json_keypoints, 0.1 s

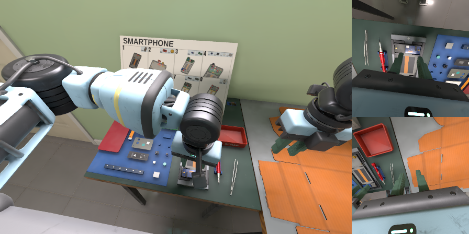R 436 -243 118, 1 0 -100, -1 -100 0, 30. L 389 -12 45, 0 0 -100, 15 99 0, 37. Base. Head 9 49. Camera 222 12 443, 65 10 -75, 15 -99 0
{"right": {"points": [434.9, -242.7, 238.0, 435.9, -217.6, 118.0, 435.2, -267.5, 117.9]}, "left": {"points": [389.7, -11.5, 165.3, 393.4, 16.4, 45.2, 384.9, -40.0, 45.4]}, "base": [0.0, 0.0, 0.000], "head": [0.152, 0.849]}

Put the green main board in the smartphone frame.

{"right": {"points": [435.1, -242.5, 237.9, 436.1, -217.4, 117.9, 435.4, -267.3, 117.9]}, "left": {"points": [421.0, 7.5, 165.9, 432.3, 33.2, 45.8, 408.4, -18.6, 46.0]}, "base": [-0.1, 0.0, 0.000]}
